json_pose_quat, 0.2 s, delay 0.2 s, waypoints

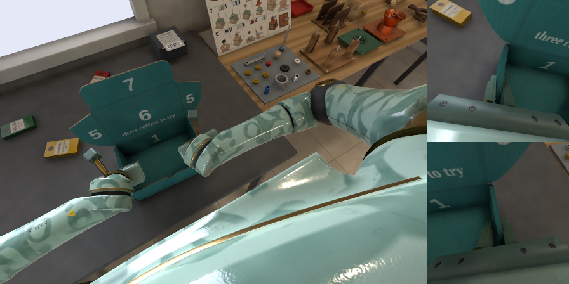R 414 -148 43, 61 -18 -77, -6 -98 18, 20. L 427 82 44, 63 -4 -78, -5 -100 0, 9. Base. Head -30 61. Camera 110 -33 611, 42 -24 -88, -49 -87 0
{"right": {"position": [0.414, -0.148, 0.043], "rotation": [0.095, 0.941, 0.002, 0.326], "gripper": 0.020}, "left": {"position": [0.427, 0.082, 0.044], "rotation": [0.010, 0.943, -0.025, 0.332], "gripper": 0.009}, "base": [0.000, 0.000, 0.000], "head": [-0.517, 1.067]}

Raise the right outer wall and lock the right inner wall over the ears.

{"right": {"position": [0.415, -0.152, 0.027], "rotation": [0.103, 0.941, 0.003, 0.324], "gripper": 0.017}, "left": {"position": [0.427, 0.084, 0.038], "rotation": [0.006, 0.944, -0.028, 0.330], "gripper": 0.006}}
